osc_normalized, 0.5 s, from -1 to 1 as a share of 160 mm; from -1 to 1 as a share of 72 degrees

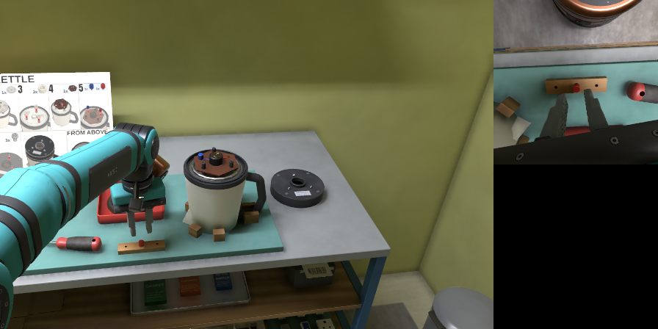R 382 -311 81, 0 0 -100, 23 97 0, 25. Base. Camera -412 10 811, 67 -51 -54, -57 -82 7

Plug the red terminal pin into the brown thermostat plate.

[-0.001, 0.002, -0.054, 0.000, 0.000, 0.000, 0.54, 0.000, 0.000, 0.000]
